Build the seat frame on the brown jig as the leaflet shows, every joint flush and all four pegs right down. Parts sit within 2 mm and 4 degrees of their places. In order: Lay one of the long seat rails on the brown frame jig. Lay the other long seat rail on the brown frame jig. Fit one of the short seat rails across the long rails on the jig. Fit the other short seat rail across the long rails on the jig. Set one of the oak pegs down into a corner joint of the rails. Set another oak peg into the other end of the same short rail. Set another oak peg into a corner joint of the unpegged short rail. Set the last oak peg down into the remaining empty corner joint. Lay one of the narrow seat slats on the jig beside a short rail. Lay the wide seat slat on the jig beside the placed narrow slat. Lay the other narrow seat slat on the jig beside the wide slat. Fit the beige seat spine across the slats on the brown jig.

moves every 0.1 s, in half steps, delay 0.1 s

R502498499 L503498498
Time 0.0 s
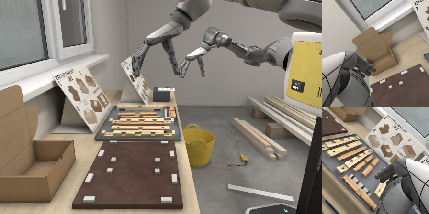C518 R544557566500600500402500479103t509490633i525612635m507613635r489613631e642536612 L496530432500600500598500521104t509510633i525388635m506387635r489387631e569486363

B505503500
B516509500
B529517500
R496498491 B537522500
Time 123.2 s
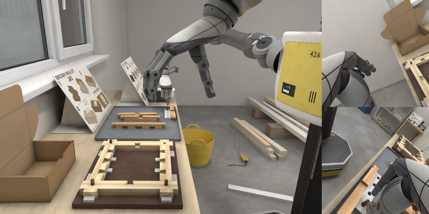C518 R510595571500600500513500401006t516534634i517567636m507547580r489543571e577502588 L509530366500600500598500521104t509510633i525388635m506387635r489387631e591488305

R502496496
hold
hold
R502514499
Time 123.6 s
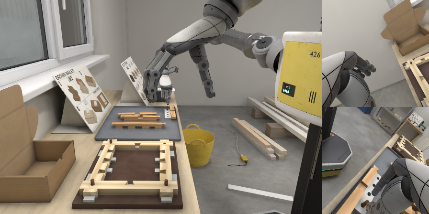C518 R510595570500600500513500401006t516534634i517567636m507547580r489543571e577502588 L509530366500600500598500521104t509510633i525388635m506387635r489387631e591488305

R502528499
R502530499
R502520499
R503510498
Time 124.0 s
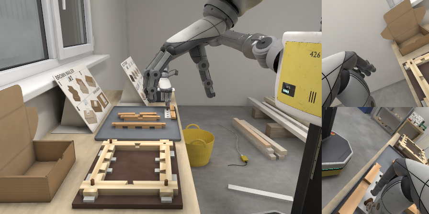C518 R510601570500600500513500401006t516534634i517567636m507547580r489543571e576505588 L509530366500600500598500521104t509510633i525388635m506387635r489387631e591488305

hold
hold
Rt500503500i500498500
Rt501506500i501495500
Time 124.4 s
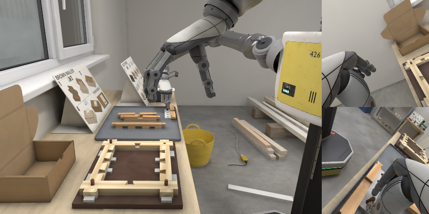C518 R510601570500600500513500401006t516535634i517566636m507547580r489543571e575505588 L509530366500600500598500521104t509510633i525388635m506387635r489387631e591488305

Ri501494500
Rt501505500i501494500
Rt500501499i500498499
Rt501507497i501493497m500500499r500500499
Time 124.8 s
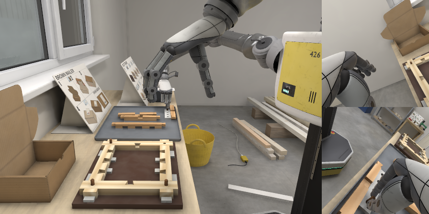C518 R510601570500600500513500401000t517539635i517562636m507547580r489543571e576505588 L509530366500600500598500521104t509510633i525388635m506387635r489387631e591488305

Rt501512496i502488496m500500496r500500497
Rt501515495i502486495r500500497
Rt501514495m500500497r500500497
Rt501514496m500500497r500500497
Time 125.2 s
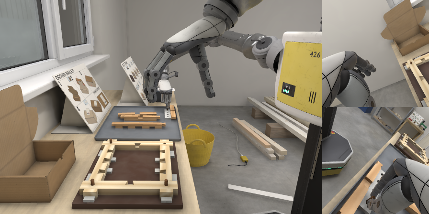C518 R510601570500600500513500401000t517540634i517561635m507547576r489543568e575505588 L509530366500600500598500521104t509510633i525388635m506387635r489387631e591488305

Rt501514496m500500497r500500497
Rt501514496m500500497r500500497
Rt501514495m500500497r500501497
R502494499t501514495m500500497r500501497
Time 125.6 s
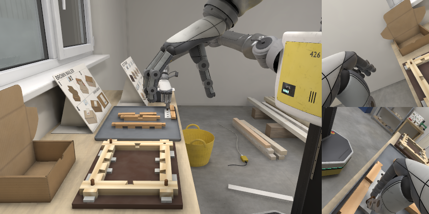C518 R510602570500600500513500401000t517540634i517561635m507547573r489543565e575505588 L509530366500600500598500521104t509510633i525388635m506387635r489387631e591488305

R502480499t501514495m500500497r500501497
R502462496t501514495m500500497r500501498
R502442486t501514495m500501497
R501428472t501514495r500502499
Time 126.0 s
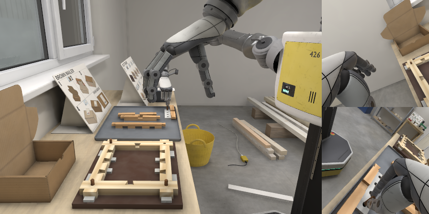C518 R510596570500600500513500401000t517540634i517561635m507548569r489545561e577503588 L509530366500600500598500521104t509510633i525388635m506387635r489387631e591488305

R499438443t501514495
R497456417t501514495
R497476402t501514495
R496488398t501514495
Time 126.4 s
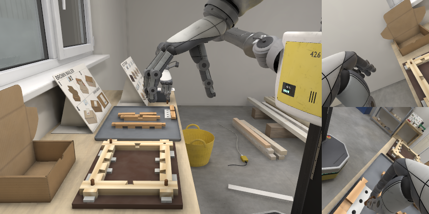C518 R509585553500600501513501401000t517540634i517561635m507549568r489547560e580498588 L509530366500600500598500521104t509510633i525388635m506387635r489387631e591488305

R496496395t501514495
R496498395t501514496e466506488
R497496397t501514496e462508486
R496496395t501514495e463516488
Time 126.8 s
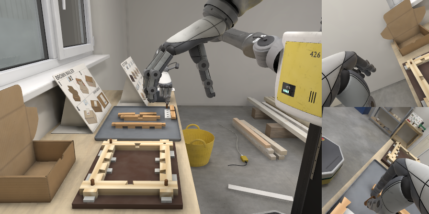C518 R508584534500600501513501401000t517540634i517561635m507549568r489547560e576499587 L509529366500600500598500521104t509510633i525388635m506387635r489387631e591488305

R497498397t501514495
R497498397t501514495
R497498397t501514495
R496498395t501514495
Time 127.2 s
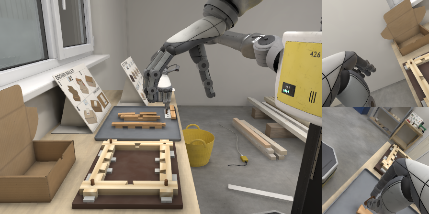C518 R506584512500600501513501401000t517540634i517561635m507549568r489547560e567503584 L509530366500600500598500521104t509510633i525388635m506387635r489387631e591488305

R496498395t501514495e443518468
R497498397t501514495
R497498397t501514495
R497498397t501514495
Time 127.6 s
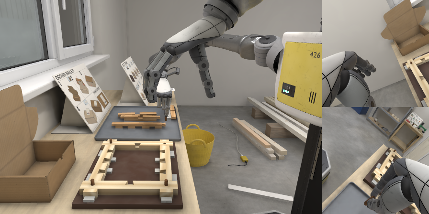C518 R505584486500600501513501401000t517540634i517561635m507549568r489547560e552508575 L509530366500600500598500521104t509510633i525388635m506387635r489387631e591488305

R497500397t501514495
R497500400t501514495
R496504408t501514495e441516439
R496510418t500514496e448514441
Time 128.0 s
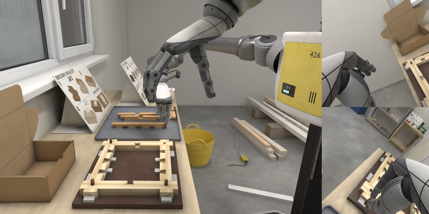C518 R504584467500600500513500401000t517540634i517561635m507549568r489547560e542512566 L509530366500600500598500521104t509510633i525388635m506387635r489387631e591488305

R499518436t500514496e462524456
R501522454t500514495e473528468
R500524477t500514495e482524479
R501524492t500514495e490518487
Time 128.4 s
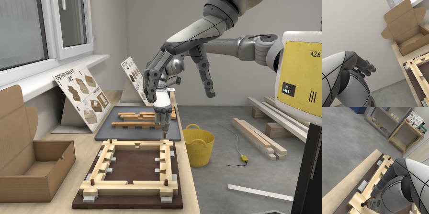C518 R504589454500600500513500401000t517540634i517561635m507549568r489547560e534515556 L509530366500600500598500521104t509510633i525388635m506387635r489387631e591488305

R500512500t500514495
Rt500514495
Rt500514495
Rt500514495
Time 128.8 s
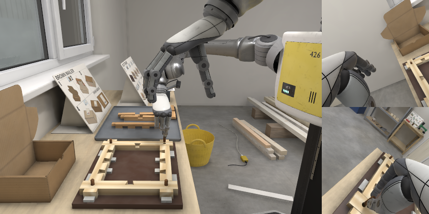C518 R503591454500600500513500401000t517540634i517561635m507549568r489547560e533517555 L509530366500600500598500521104t509510633i525388635m506387635r489387631e591488305

Rt500514495
Rt500514495
Rt500514495
R501500502t500514495
Rt500514495
Rt500514495
R503498500t500514495
Rt500514495
R503500500t500514495
R503504500t500514495
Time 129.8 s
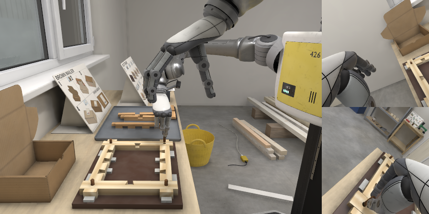C518 R503591454500600500513500401000t517540634i517561635m507549568r489547560e533518556 L509530366500600500598500521104t509510633i525388635m506387635r489387631e591488305

R502506499t500514495
R500506497t500514495
R502504499t500514495
Rt500514495
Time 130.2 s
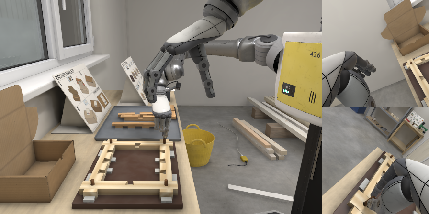C518 R503593454500600500513500401000t517540634i517561635m507549568r489547560e533518555 L509530366500600500598500521104t509510633i525388635m506387635r489387631e591488305

R504500502t500514495
R504500502t500514495
R502502503t500514495
Rt500514495
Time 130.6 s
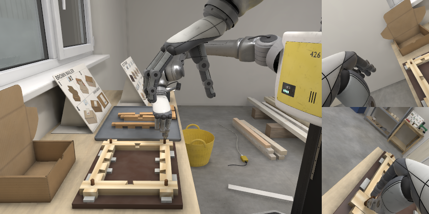C518 R504593454500600500513500401000t517540634i517561635m507549568r489547560e533519556 L509530366500600500598500521104t509510633i525388635m506387635r489387631e591488305

R500502500t500514495
R502506499t500514495
R502510499t500514495
R502510499t500514495
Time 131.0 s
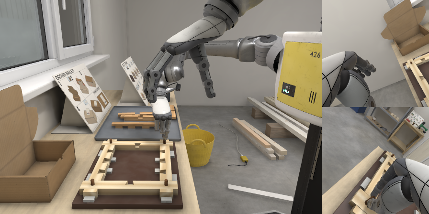C518 R503595454500600500513500401000t517540634i517561635m507549568r489547560e533519555 L509530366500600500598500521104t509510633i525388635m506387635r489387631e591488305

R503508500t500514495
R503508500t500514495
R503510500t500514495
R502510499t500514495
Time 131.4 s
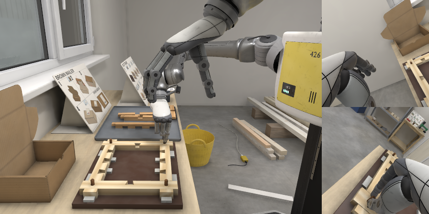C518 R503597454500600500513500401000t517540634i517561635m507549568r489547560e533521555 L509530366500600500598500521104t509510633i525388635m506387635r489387631e591488305

R502508499t500514496
Rt500514496
Rt500514495
Rt500514495
Rt500514495
Rt500511496i502489496
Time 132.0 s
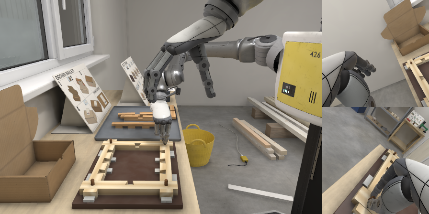C518 R503598454500600500513500401000t517540634i517560635m507549568r489547560e532522555 L509530366500600500598500521104t509510633i525388635m506387635r489387631e591488305

R503500500t500504499i501496499
Rt500499500i500501500
R501498502
Ri500501500
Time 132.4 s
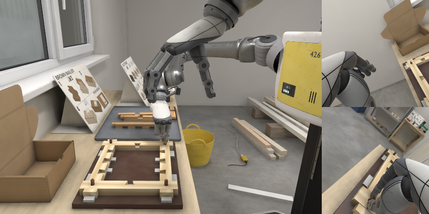C518 R503598454500600500513500401001t516538634i517562636m507549568r489547560e532522555 L509530366500600500598500521104t509510633i525388635m506387635r489387631e591488305

Rt500499500i500501500
Rt500498500i500503500
Rt499494500i499507500m500500502r500499503
Ri498507500m500497505r500498506
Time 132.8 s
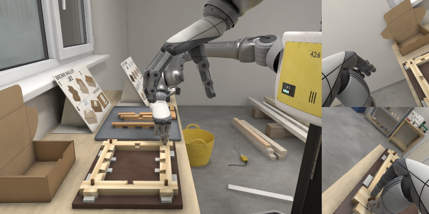C518 R503598454500600500513500401004t516536634i518564635m507549568r489547561e533522555 L509530366500600500598500521104t509510633i525388635m506387635r489387631e591488305

Ri499505500m500500506r500497507
Rm500500504r500498506
Rm500502505r500499504
Rr500500503
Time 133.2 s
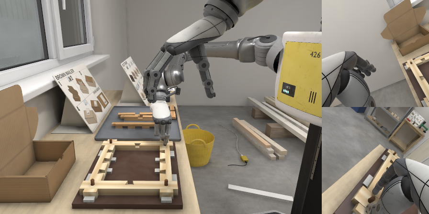C518 R503598454500600500513500401011t515531634i516570635m507548575r489543569e533522555 L509530366500600500598500521104t509510633i525388635m506387635r489387631e591488305

R503498500m500500502
Rm499500502
R503496500
R503492500m500500502
R502482499
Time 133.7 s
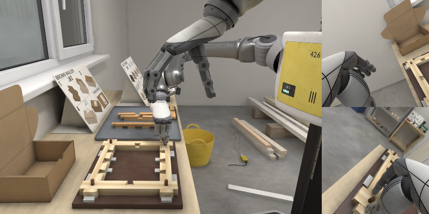C518 R504598454500600500513500401011t515531634i517570636m507548579r489544571e533521555 L509530366500600500598500521104t509510633i525388635m506387635r489387631e591488305

R502468499m500499501
R501454502m500499501
R503446500
R503450500
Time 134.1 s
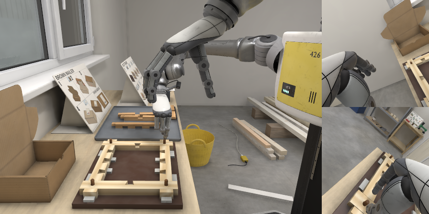C518 R503589454500600500513500401011t515531634i517570636m507547580r489544571e533517556 L509530366500600500598500521104t509510633i525388635m506387635r489387631e591488305

R502458499e499478498
R500476500e496484495 Le496504501
R502492499
hold
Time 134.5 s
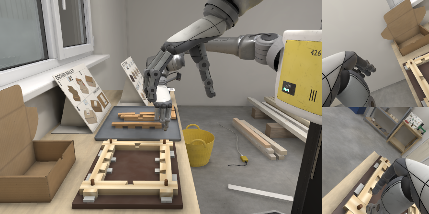C518 R503584454500600500513500401011t515531634i517570636m507547580r489544571e534513556 L509530366500600500598500521104t509510633i525388635m506387635r489387631e591487305

hold
hold
Rt499497500i500505501m500500503
Rt497485502i500516502m499503520
R501498502t495471501i502530501m497525544
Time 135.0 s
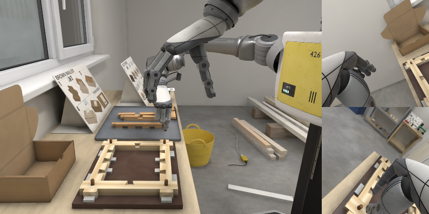C518 R503583454500600500513500401012t515531634i517571636m507547581r489544571e534513556 L509530366500600500598500521104t509510633i525388635m506387635r489387631e591488305

Rt495466499i506531499m496554548
Rt496474497i508523498m501554530
Ri507512497m503538508
Rm503518500
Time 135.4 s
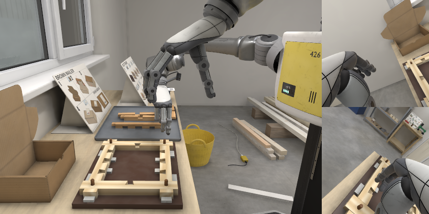C518 R503583454500600500513500401097t509492634i524610636m505601636r489544571e534513556 L509530366500600500598500521104t509510633i525388635m506387635r489387631e591488305

hold
R501498502t500503500i500503499m500497500
R499500518t501507501i500500499m500492500
R493500540500502500500t501509501i500496499m500489500
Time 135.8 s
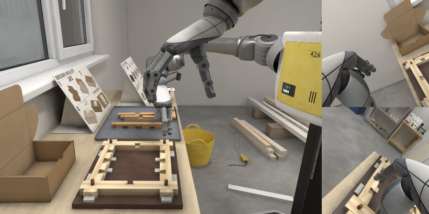C518 R503583455500600500513500401100t509492633i525608636m507609635r489544571e534513557 L509530366500600500598500521104t509510633i525388635m506387635r489387631e591488305

R485502566500504500500t502510500i500494499m500489500
R478502587500504500500t502510500i500495498m500489500
R475502599500504500500t502510500i500494499m500490500
R474504605502506499500t502510500i500492500m500490500e540488540
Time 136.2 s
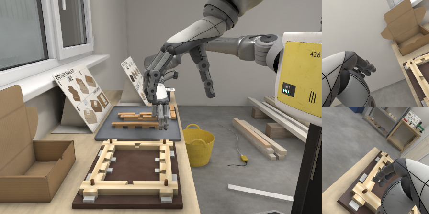C518 R500584467500600500511500401078t511504634i525601635m507597635r489544571e540513564 L509530366500600500598500521104t509510633i525388635m506387635r489387631e591488305

R474504605502506499500t502510500i500490500m500490500e540488537
R475504606500504500500t502510500i500490500m500489500e537494532
R473504608500504500500t502510500i500490500m500489500e533494528
R472502606502506499500t501509500i500490500m500489500
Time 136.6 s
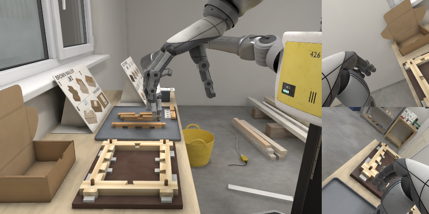C518 R493585493500600499506499400050t513518634i525588635m507581635r489544571e552510575 L509530366500600500598500521104t509510633i525388635m506387635r489387631e591488305

R474502605502506499500t501509500i500489500m500495500
R474504605503506500500t501507500i500489500m500496500
R474506605503506500500t500503499i500498500m500497499
R474508605t500498500i501500500m500499500
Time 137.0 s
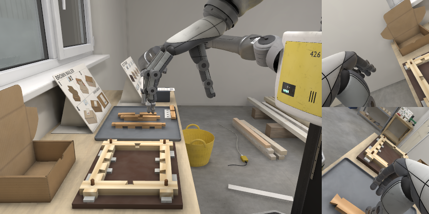C518 R487586516500600500502500400029t515528634i525574635m507573635r489544571e558510579 L509530366500600500598500521104t509510633i525388635m506387635r489387631e591488305

R475516596500504500500t500501500i500498500e497508500
R480528583t500505499i500496499m500498499
R486538558503504500500t500499500i500499500m501500500
R492544533t500498500m500501500
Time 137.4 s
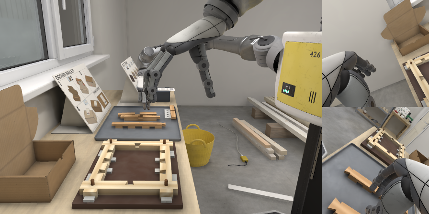C518 R482591536500600499499499400025t515530633i525572635m507571634r489544571e558512580 L509530366500600500598500521104t509510633i525388635m506387635r489387631e591488305

R498538514t500507499i500497500m500497500r500500499
R501528502t500499500i500499500m500500501r500500501
R502514499t500499500r500500501
Rt499497501m500502500
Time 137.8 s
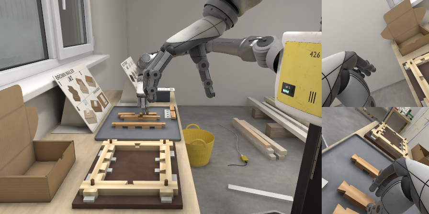C518 R481599539500600500499500400024t515531633i526571635m507571635r489544571e557516579 L509530366500600500598500521104t509510633i525388635m506387635r489387631e591488305

Rt500500501
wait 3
R503496498
R502496496
hold
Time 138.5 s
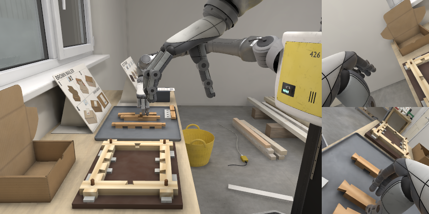C518 R481599539500600500498500400026t515530634i526572635m507572635r489544572e557516579 L509530366500600500598500521104t509510633i525388635m506387635r489387631e591488305

hold
hold
R503512498
R503526498
R502530499
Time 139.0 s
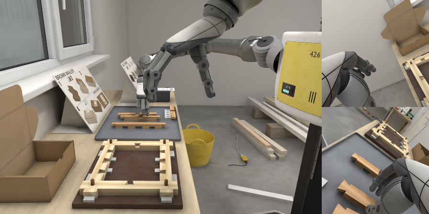C518 R481600539500600500499500400026t515530634i526572635m507572635r489544572e556516579 L509530366500600500598500521104t509510633i525388635m506387635r489387631e591488305

R503522500
R503510500
hold
hold
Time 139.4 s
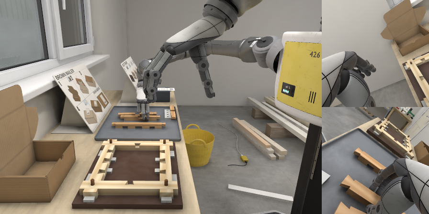C518 R481606539500600500498500400026t515530634i526572635m507572635r489544572e556519578 L509530366500600500598500521104t509510633i525388635m506387635r489387631e591488305

Rt500502500i500499500m500499500
Rt501505500i500496500m500496500
Rm500496500
Rt500502500i500496500m500495500
Rt500506498i499498499m500498499r500500499
R502498499t501516495i499494498m499494497r500500497
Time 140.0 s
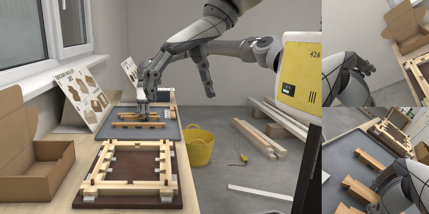C518 R481606539500600500498500400021t515532635i526569636m507569636r489544572e556519578 L509530366500600500598500521104t509510633i525388635m506387635r489387631e591488305

Rt503525491i498490496m499490495
Rt502525491i499488496m499489495r500500497
Rt502524491m500488495r500500497
Rt502524492r500500497
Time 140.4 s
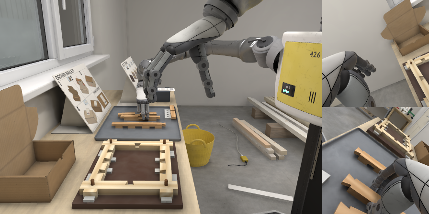C518 R481606539500600500498500400018t516534634i526569635m506569635r489544568e556519578 L509530366500600500598500521104t509510633i525388635m506387635r489387631e591488305

Rt502524492r500500497
Rt502524492r500501497
Rt502524491r500501497
R502494499t502524491r500501497
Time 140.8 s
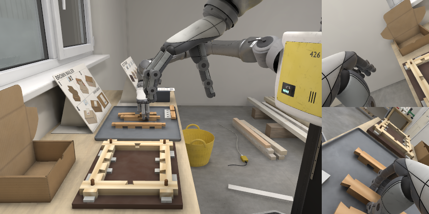C518 R481606539500600500498500400018t516534634i526569635m507569635r489544564e556519578 L509530366500600500598500521104t509510633i525388635m506387635r489387631e591488305

R502480499t502524491
R503462498t502524491r500501498
R502438493t502524491
R504424482t502524491r500501499e504466502
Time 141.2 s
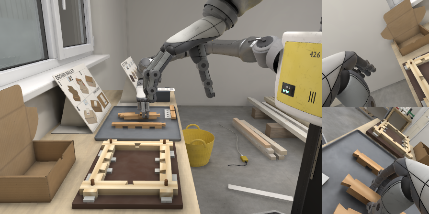C518 R481602539500600500499500400018t516534634i526569635m507569635r489545561e556518579 L509530366500600500598500521104t509510633i525388635m506387635r489387631e591488305

R505428454t502524491e498468497
R505444426t502524491e491478492
R505466406t502524491e482492486
R506482398t502524491e477500482
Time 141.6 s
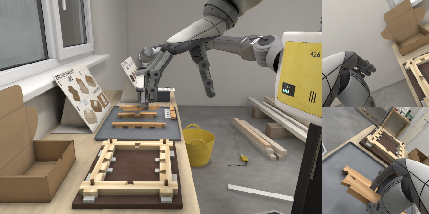C518 R482588530500600501498501400018t516534634i526569635m507569635r489546560e557511579 L509529366500600500598500521104t509510633i525388635m506387635r489387631e591488305

R507492397498498501500t502524491e472506479
R507496397t502524491e465508474
R507498397t502524491e463510470
R507498397t502524491e460512467
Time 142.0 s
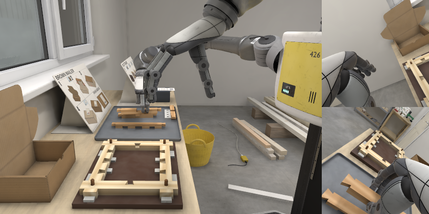C518 R482586508500600500499500400018t516534634i526569635m507569635r489546560e552511575 L509530366500600500598500521104t509510633i525388635m506387635r489387631e591488305

R506498398t502524491e456510461
R506496398t502524491
R507496397t502524491
R507498397t502524491
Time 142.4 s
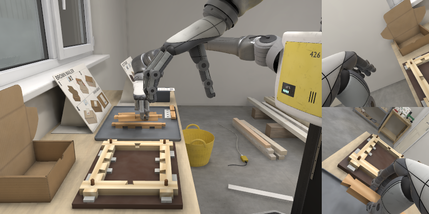C518 R483586483500600500499500400018t516534634i526569635m507569635r489546560e541513565 L509530366500600500598500521104t509510633i525388635m506387635r489387631e591488305

R506498398497498502500t502523491
R509498398t502523491e453510441
R507498400t502523492e455504437
R507500400t502523492
